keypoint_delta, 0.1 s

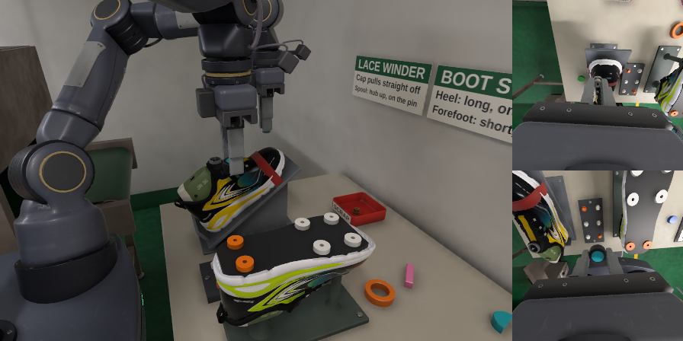R -40 188 433, 0 100 0, 33 0 -94, 31. L 17 193 647, 1 100 0, 27 0 -96, 12. Base. Camera 1247, -1 43 90, 100 2 0

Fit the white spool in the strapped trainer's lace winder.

R500500500510500471490500530 L454500474498500503499500494 B500500500
